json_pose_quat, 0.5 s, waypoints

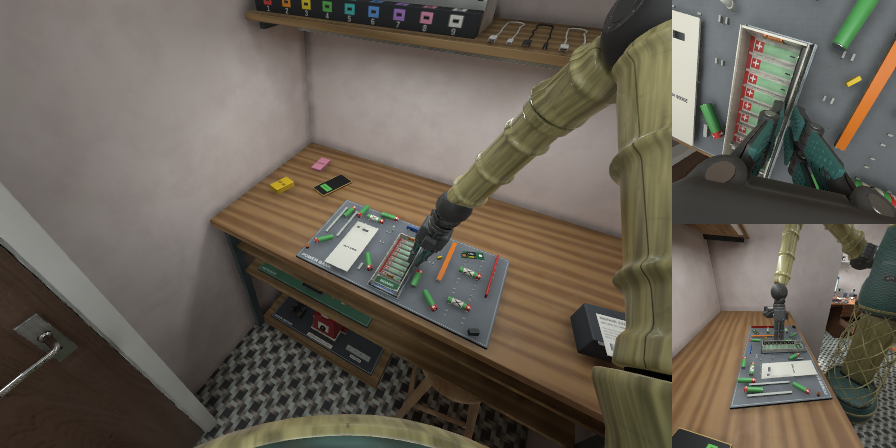R 741 -299 62, 14 19 -97, -55 -80 -24, 12. Base. Camera 133 -6 795, 72 -5 -69, -7 -100 0
{"arm": {"position": [0.741, -0.299, 0.062], "rotation": [0.114, -0.947, 0.296, -0.037], "gripper": 0.012}, "base": [0.000, 0.000, 0.000]}

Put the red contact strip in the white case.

{"arm": {"position": [0.723, -0.372, 0.090], "rotation": [0.078, -0.950, 0.302, -0.023]}, "base": [0.000, 0.000, -0.001]}
